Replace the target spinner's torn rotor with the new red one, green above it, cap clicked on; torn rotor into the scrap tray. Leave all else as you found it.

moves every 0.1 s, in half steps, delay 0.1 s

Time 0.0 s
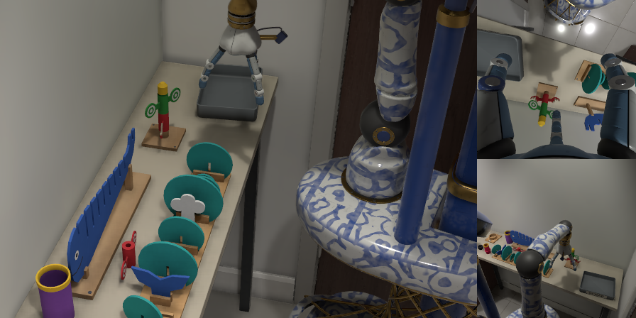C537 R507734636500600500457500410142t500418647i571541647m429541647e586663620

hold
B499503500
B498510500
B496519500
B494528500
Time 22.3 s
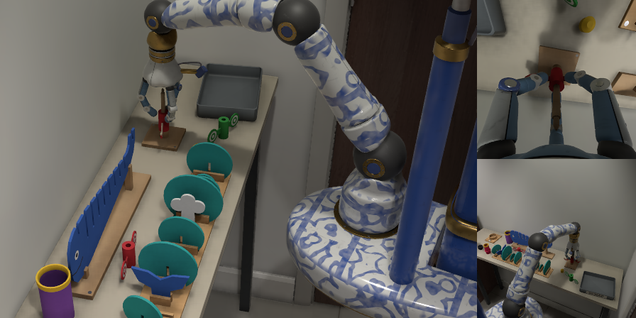C537 R463761645500600500448500415029t500477646i519511646m480511646e534681609

Ri496498500m503499500
Rt500504500i496498500m503499500
Rt500504500i496498500m504498500
Ri499500500m499501501
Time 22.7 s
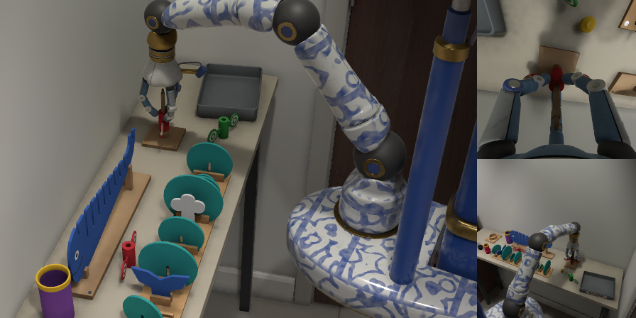C537 R463761645500600500448500415022t500481646i516509647m482510646e534681609

Rt500502499i495497497m504498498
Rt500507496i489493493m511494494
Rt500511494i483490490m517490490
Ri484491491m516491491
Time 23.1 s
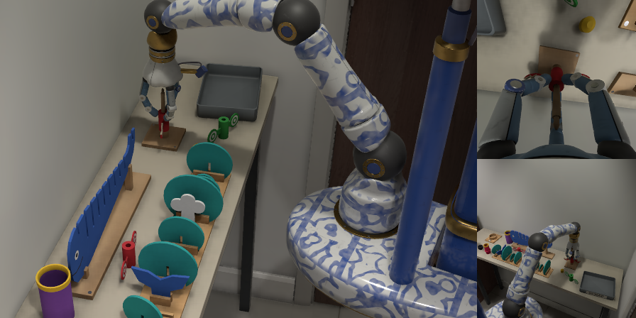C537 R463761645500600500448500415020t500482646i515508646m483509646e534681609

R500490500
R500474500m515492492
R500458500
R500444500
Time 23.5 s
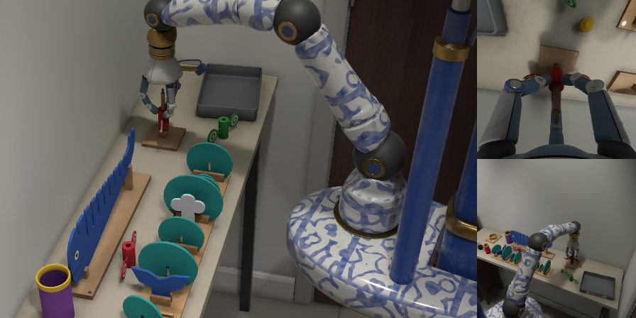C537 R463757645500600500448500415019t500483646i514508646m484509646e535680609

R500436500
R500436500
R500436500
R500436500
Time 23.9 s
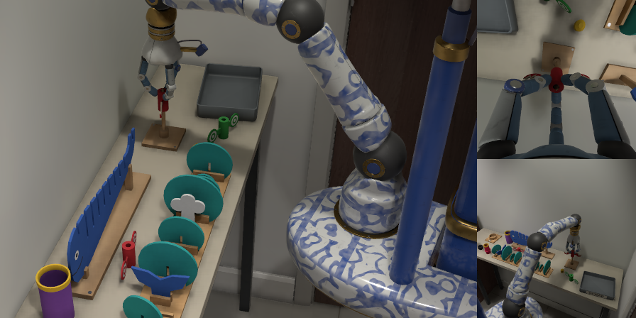C537 R463743645500600500448500415019t500483646i514508646m484509646e536680609

R500438500
R500440500
R507446510
R517458524
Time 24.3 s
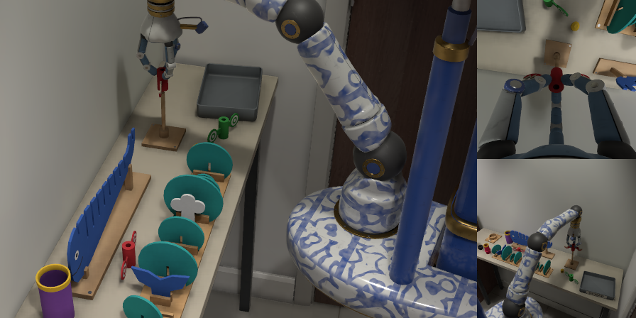C537 R464729645500600500448500415019t500483645i514508646m484509646e536680610

R534472545
R551482565
R562488577
R564494580
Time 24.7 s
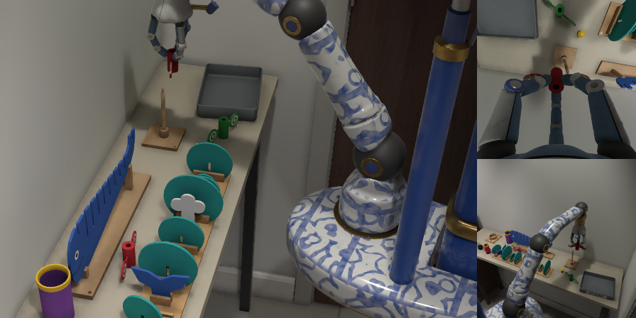C537 R472723656500600500448500415019t500483646i514508646m484509646e540679615

R564498580e516498523
R564500580
R563502578
R563508578
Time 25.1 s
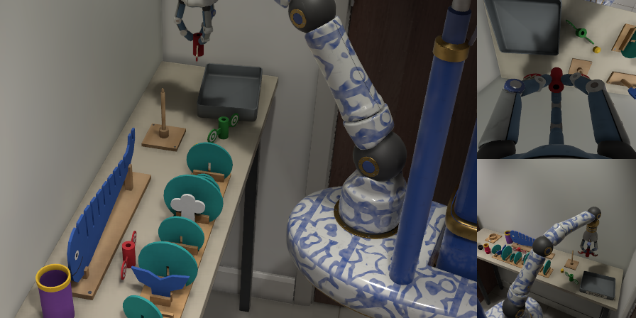C537 R486723674500600500448500415019t500483645i514508646m484509646e544679620

R559522576
R554538570i485492492
R545558554
R530578535
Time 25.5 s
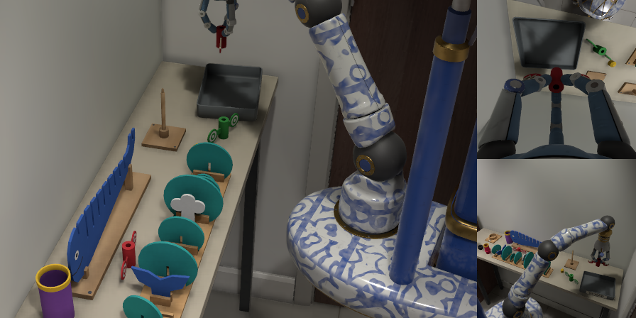C537 R499730690500600500448500415019t500483645i514508646m484509646e548680627

R514590517
R503598505
R502596499
R500590497500500500500
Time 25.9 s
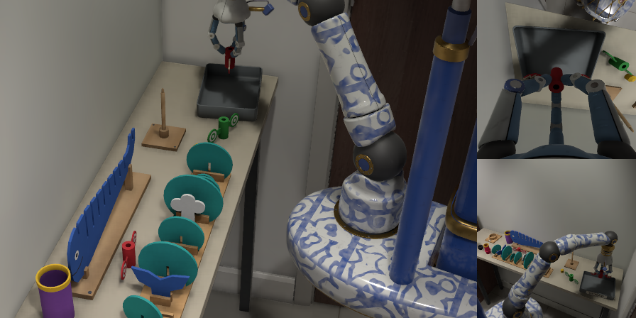C537 R502750694500600500448500415019t500483645i514508646m484509646e548681628

R499574498
R500552500
R502536499
R502524499
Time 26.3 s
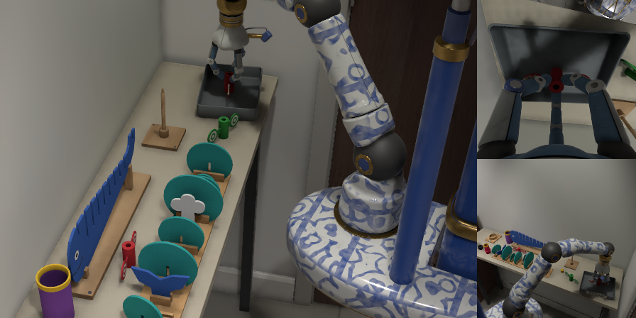C537 R502765694500600500448500415019t500483645i514508646m484509646e546683629

R500512500
R500504500
hold
hold
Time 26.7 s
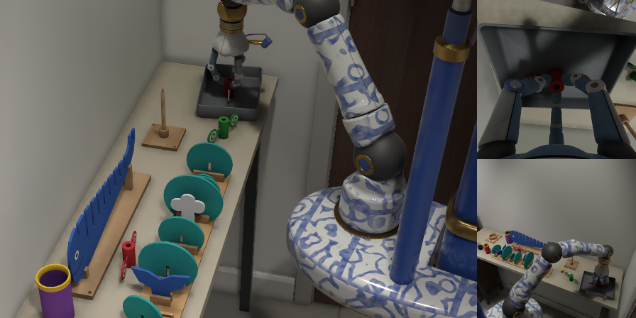C537 R502767694500600500448500415019t500483645i514509646m484509645e546683629

R500500500
hold
hold
hold
R500500500
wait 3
Rt500509496i487492494m514493493
Rt500504498i494496497m507497497
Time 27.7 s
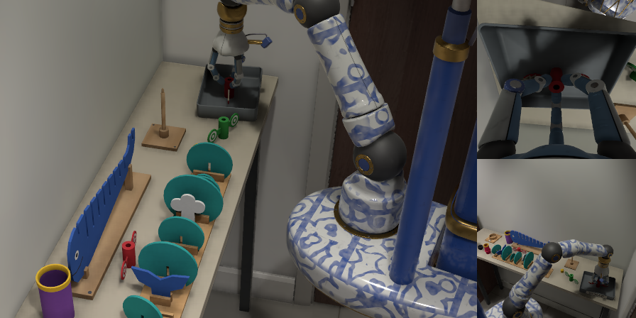C537 R502767694500600500448500415019t500483645i514509646m484509646e546683629

Rt500499500i500500499m499500500
Rt500499500i501501500
Rt500499500i501501500m499501500
Rt500498500i501501500m499501500
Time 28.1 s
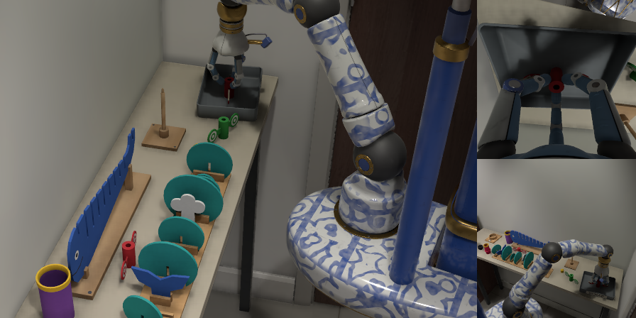C537 R502767694500600500448500415023t500481646i516509646m482510646e546683629

Rt500496500i503502500m497502500
Rt500496500i503502500m496502500
Ri504502500m497501500
Rt500498500i504502500m499501500
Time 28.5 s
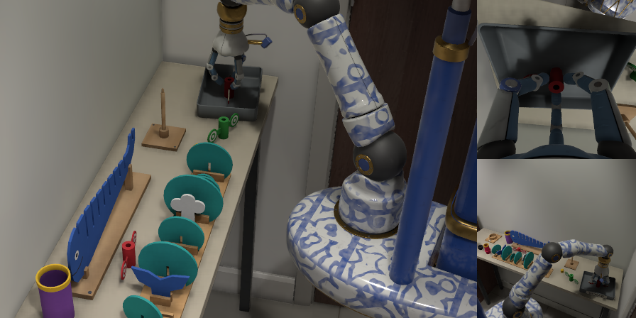C537 R502767694500600500448500415030t500477646i519511646m479512646e546683629

Rt500498501m499501501
R500490500t500498501
R500476500
R501452502
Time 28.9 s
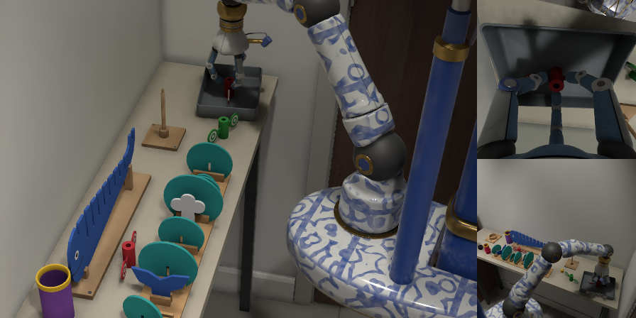C537 R502765694500600500448500415035t500475646i522513646m478513647e546682629

R500428503i500500501
R498414494
R495408482500498500500
R488416462500494500500
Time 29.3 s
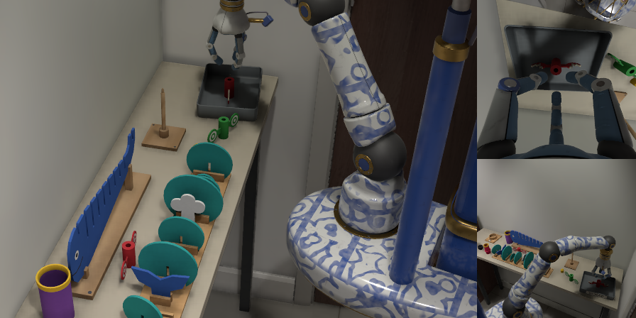C537 R501747692500600500448500414035t500475647i522513647m478513647e549679626

R480432441499490498500
R475456420499488498500
R473476409500486500500
R472488405500484500500
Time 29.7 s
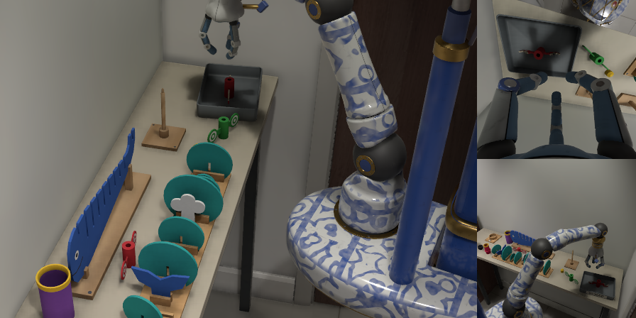C537 R496736675500600501456501410035t500475647i522513647m478513647e552674616

R471496403497484500500
R470500402497484500500
R471500403500486500500
R471500403500486500500
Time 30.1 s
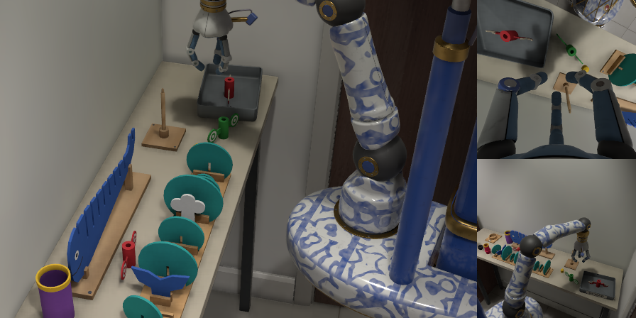C537 R490736653500600501467501406035t500475647i522513647m478513647e556669606

R471500403497484500500
R471500403497484500500
R471498403498484501500
R471498403498484501500
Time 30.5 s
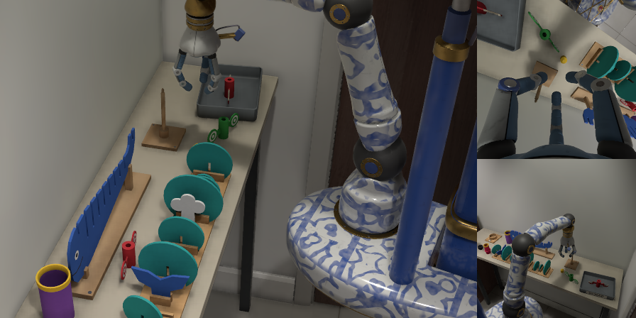C537 R483736632500600501479500402035t500475647i522513647m478513647e558668600

R471500403499486498500
R471500403499486498500
R471500403498484501500
R471500403498484501500
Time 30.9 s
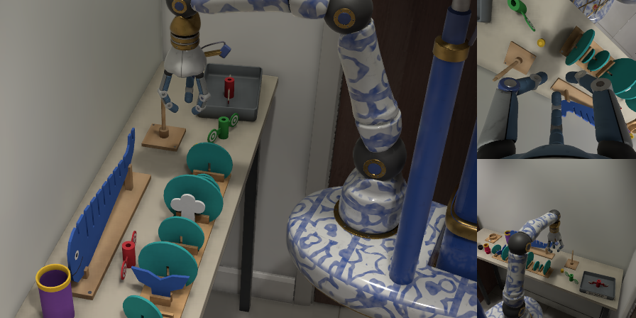C537 R477736610500600501491501400035t500475647i522513647m478513647e557668596

R472500405498486501500
R471500403498486501500
R471500403500484500500
R471500403500484500500
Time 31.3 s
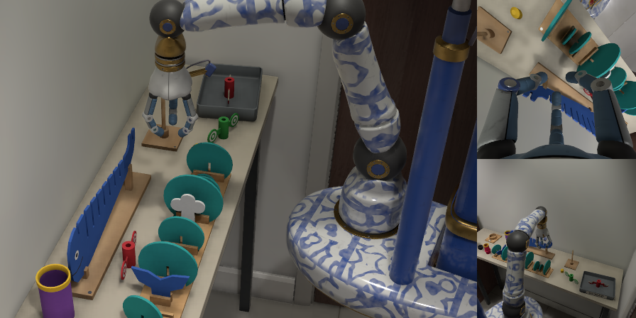C537 R471736588500600501502501400035t500475647i522513647m478513647e551669592

R471500403498484501500
R472500405498486501500
R472500405498486501500
R471502403498484501500
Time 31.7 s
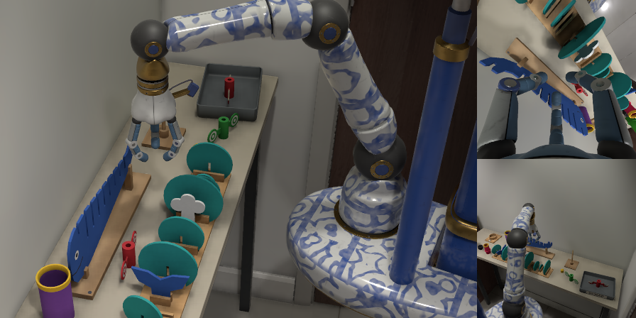C537 R464736566500600501514501401035t500475647i522513647m478513647e543673587

R471502403498484501500
R472512405500486500500
R473524406500486500500
R477540423498488501500
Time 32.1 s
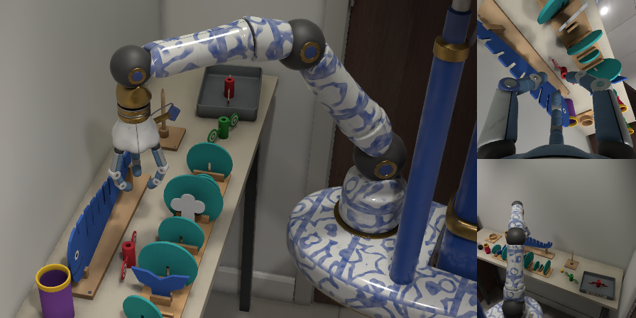C537 R458739545501600501525501403035t500475647i522513647m478513647e531681578

R484556443498490501500e476524470
R490554468e488514479
R496542488498498501500e495506493
R499526498
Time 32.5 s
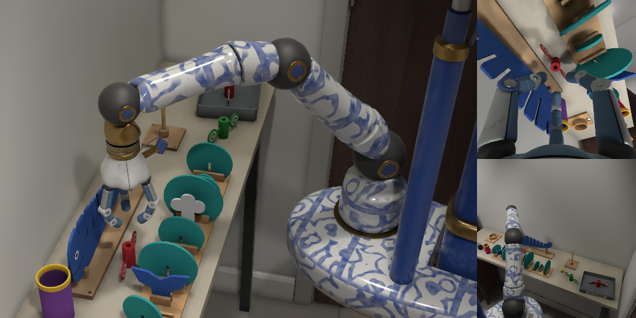C537 R456750536500600500530500405035t500475647i522513647m478513647e527685574

R500508500
hold
R501498502
hold
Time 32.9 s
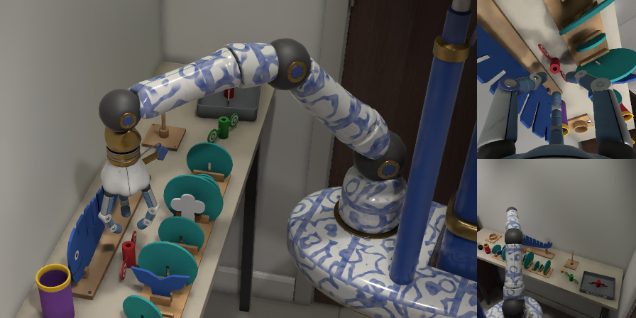C537 R456751536500600500530500405035t500475647i522513647m478513647e527685574

hold
hold
R498506501500496500500
R498514501500492500500
R498522501500486500500
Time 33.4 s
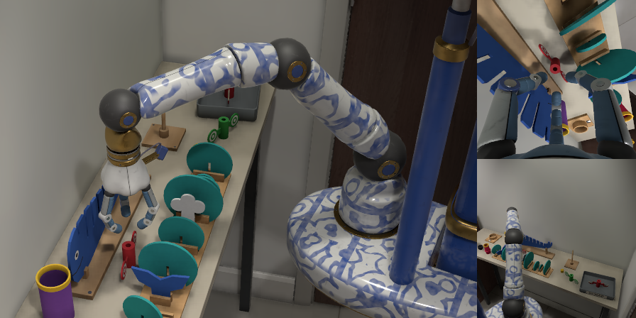C537 R455752537500600500532500405035t500475647i522513647m478513647e527686574

R497530502500484500500
R497540502500488500500
R500544500500494500500
R503542500
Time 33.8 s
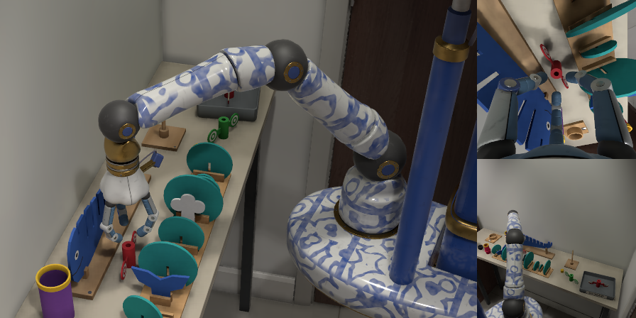C537 R455760537500600500541500409035t500475647i522513647m478513647e525687575

R501538502
R498532501
R500522500
R501510502
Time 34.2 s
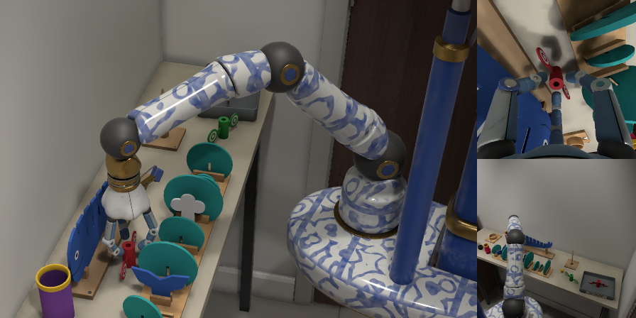C537 R455768537500600500541500409035t500475647i522513647m478513647e524688575

hold
hold
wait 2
Rt500505500i495497500m505497500
hold
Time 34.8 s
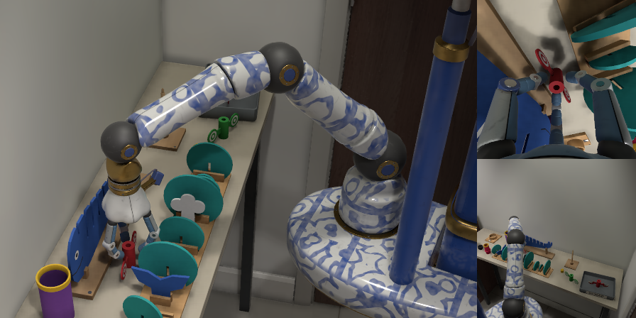C537 R455768537500600500541500409033t500476647i521512647m478512647e524688575

Rt500505500i495497500m505497500
Rt500505500i495497500m505497500
Rt500505500i495497500m505497500
Rt500503500i497498499m503498499
